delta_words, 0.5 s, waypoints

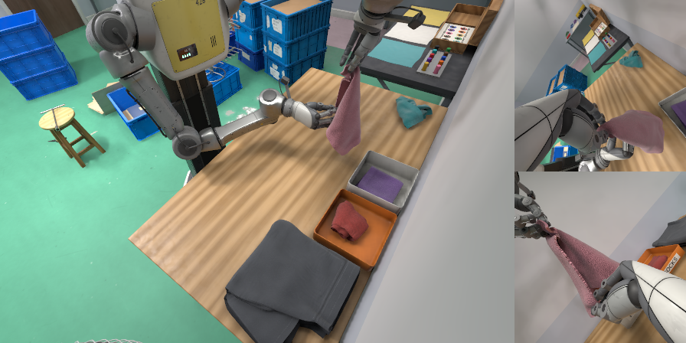R 229 579 713, 97 11 21, 21 0 -98, 0, tips 17 41 135, 26 53 135, 7 54 136, -11 51 132. L 228 392 663, -32 94 -7, -40 -20 -89, 2, tips 18 -45 132, 25 -62 135, 7 -64 135, -11 -59 132. Base. Camera 1601, -5 78 63, 100 7 0

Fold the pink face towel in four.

R left 11 up 6 near 2 ccw 1 tipleft 2 open 1t503521493i496490496m500492496r500500500 L right 3 cw 4 tipright 1 close 2t500490496i498508497m500504498r500498500 B500500500
